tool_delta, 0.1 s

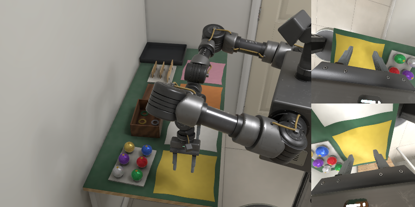R 113 987 1042, -6 95 -30, 98 0 -20, 59. L 76 988 866, -7 95 -30, -98 0 20, 59. Base. Camera 1120, -2 61 79, 100 4 0

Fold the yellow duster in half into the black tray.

R502500506 L498500505
